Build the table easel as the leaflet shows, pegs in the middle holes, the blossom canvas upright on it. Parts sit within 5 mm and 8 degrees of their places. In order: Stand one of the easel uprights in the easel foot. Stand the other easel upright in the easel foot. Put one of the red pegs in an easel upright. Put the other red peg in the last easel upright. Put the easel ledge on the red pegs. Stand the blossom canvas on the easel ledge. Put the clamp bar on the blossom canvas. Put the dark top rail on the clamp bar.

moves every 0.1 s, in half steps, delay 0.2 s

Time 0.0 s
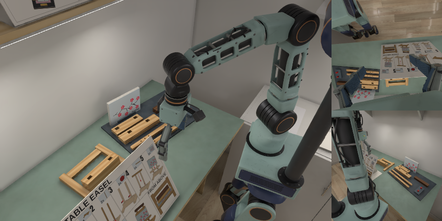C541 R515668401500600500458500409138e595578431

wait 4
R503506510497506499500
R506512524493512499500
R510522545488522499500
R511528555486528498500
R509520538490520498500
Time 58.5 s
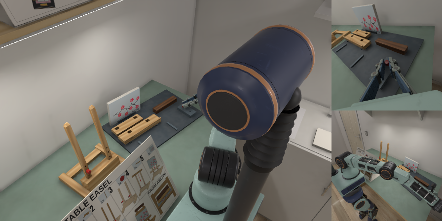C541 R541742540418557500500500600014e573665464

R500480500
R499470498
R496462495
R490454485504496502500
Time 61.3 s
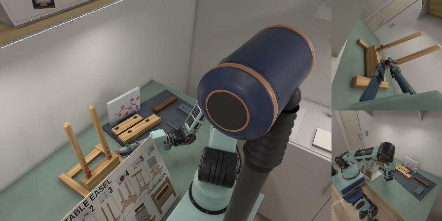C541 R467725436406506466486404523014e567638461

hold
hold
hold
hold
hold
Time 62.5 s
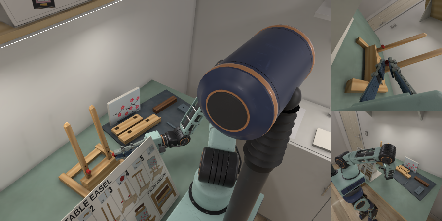C541 R463726435406505465487403520014e564642462

R491504507
R491504507
R491502507
R491502505
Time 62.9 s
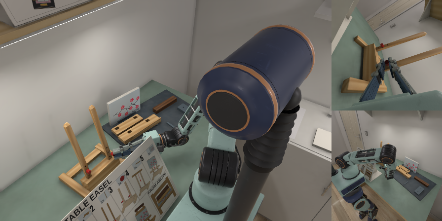C541 R461726437406505465487403520014e563643463

R491502505
R492502506
R491502507
R491502507
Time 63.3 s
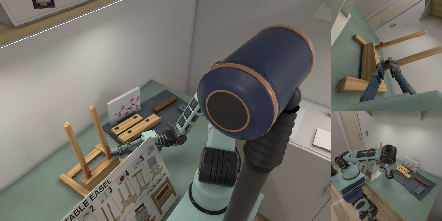C541 R459727438406505465487403520014e561644463

R492502506
R495502504
R497502502
R500500500
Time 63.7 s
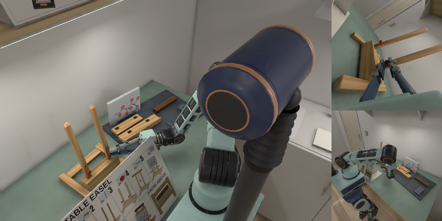C541 R457727439406505465487403520014e560644464

hold
hold
hold
hold
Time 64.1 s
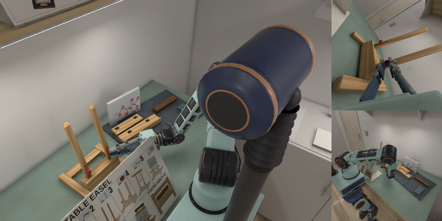C541 R457728440406505465487403520014e560644464

hold
R500500500500500500514
hold
hold
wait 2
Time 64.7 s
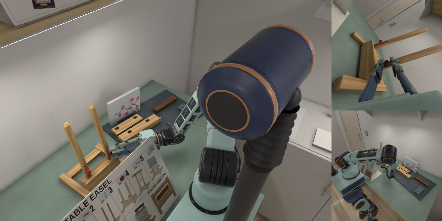C541 R457728440406505465487403520029e560644464

hold
R505500496
R509498493
R518494491
R527492489498500497500
R538492490493500491500
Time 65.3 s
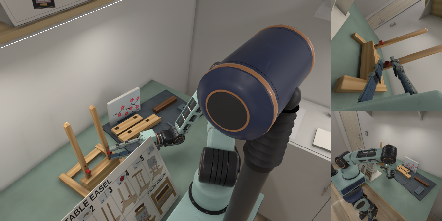C541 R458727439406505465487403520029e561644463

R548490496486500483500
R553488512480500475500
R553490532475500468500
R541494559472498464500
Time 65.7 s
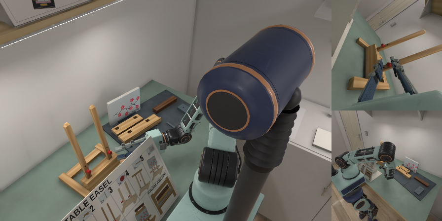C541 R466725437407510465481405526029e564637461

R530496581470498462537
R518500598472500461500
R511500608473500463500
R509500615473502465500
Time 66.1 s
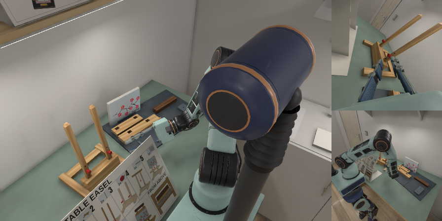C541 R476724448411526462458420543029e559623455

R510502617473502465500
R513504611474502464500
R516508605473504463500
R517514593472506461500
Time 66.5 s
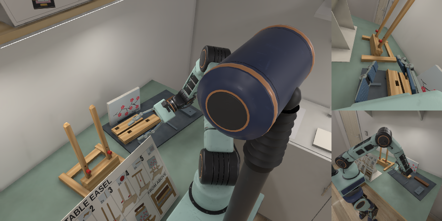C541 R479724472420541455439445557066e549623456

R516520576472504461500
R510524555474504464500
R506526536479504470500
R503522520486504478500
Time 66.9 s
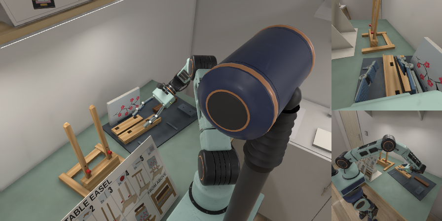C541 R483727492433552447429478567066e540636461

R500516510490504485500
hold
R498504501499500498500
hold
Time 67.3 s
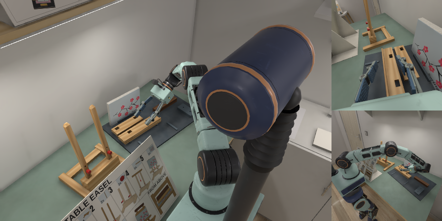C541 R484731498441556441429499570066e535646464

hold
R500500500
hold
hold
R500506500
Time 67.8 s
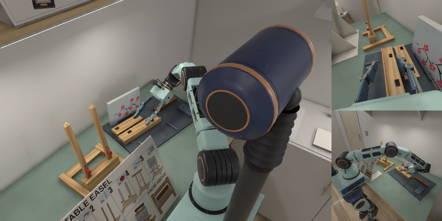C541 R484732498442556441429500570066e535647464

R501514502
R501522504
R501528504
R500528500
R500522500
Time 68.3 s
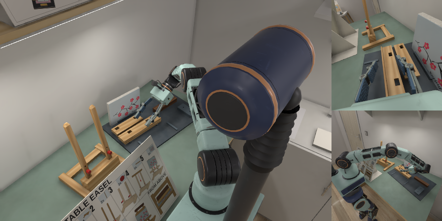C541 R485735499442556441429500570066e535651465

R500518500
R500518500
R500518500
R502518499
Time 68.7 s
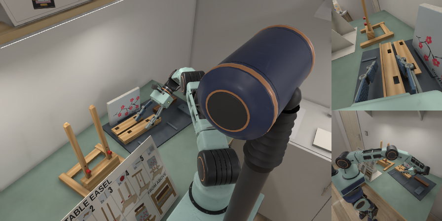C541 R485739499442556441429500570066e535654465

R503516498
R503516498
R503514498
R503510498
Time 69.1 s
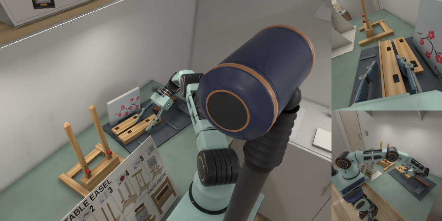C541 R485743498442556441429500570066e535657466

R502504499500500500500
R500502500
hold
R500500500500500500460
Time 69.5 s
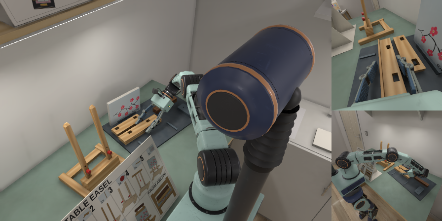C541 R485745498441556441429500570066e535658466

R500498500500500500460
R500498500500500500460
R500500500500500500460
R500500500500500500490
